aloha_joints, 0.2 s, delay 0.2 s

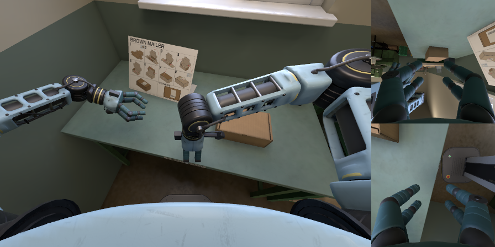R joints 96 23 -102 126 -93 80 103, 307 -19 153, 4 -1 -100, -100 1 -4, 48, tips 18 -33 131, 19 32 131, -19 32 131, -19 -33 131. L joints 77 69 -94 96 -32 58 -1, 463 179 183, -1 -87 -50, 100 -1 0, 40, tips 18 28 131, 19 -28 131, -19 -28 131, -19 28 131. Torso joints 722. Base. Head 0 57. Camera 122 3 609, 54 0 -84, 0 -100 0
[1.348, 1.198, -1.649, 1.672, -0.565, 1.018, -0.016, 0.35, 0.018, 0.028, 0.131, 0.019, -0.028, 0.131, -0.019, -0.028, 0.131, -0.019, 0.028, 0.131, 1.675, 0.401, -1.778, 2.194, -1.627, 1.394, 1.800, 0.43, 0.018, -0.033, 0.131, 0.019, 0.032, 0.131, -0.019, 0.032, 0.131, -0.019, -0.033, 0.131, 0.722, 0.000, 0.000, 0.000, -0.001, 0.998]

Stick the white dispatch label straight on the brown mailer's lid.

[1.349, 1.196, -1.650, 1.674, -0.567, 1.016, -0.013, 0.36, 0.018, 0.028, 0.131, 0.019, -0.028, 0.131, -0.019, -0.027, 0.131, -0.019, 0.028, 0.131, 1.700, 0.556, -1.825, 2.285, -1.716, 1.384, 1.775, 0.35, 0.018, -0.028, 0.131, 0.019, 0.027, 0.131, -0.019, 0.028, 0.131, -0.019, -0.028, 0.131, 0.722, 0.000, 0.000, 0.000, 0.000, 0.998]
